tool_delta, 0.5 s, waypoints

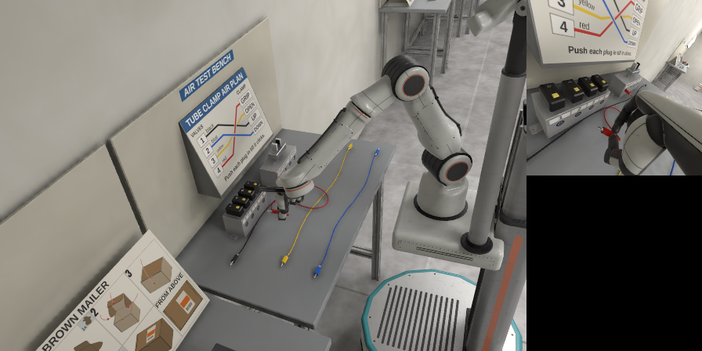R -76 1053 1173, -21 98 3, 3 -2 100, 0, tips 25 52 155, 26 78 156, 9 64 90, -14 61 80, -31 59 72. Base. Camera 1122, -8 60 80, 99 13 0

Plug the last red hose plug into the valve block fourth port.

R478564519493503543500t501512494i502489494m500500499r500500500l500500500 B500500500
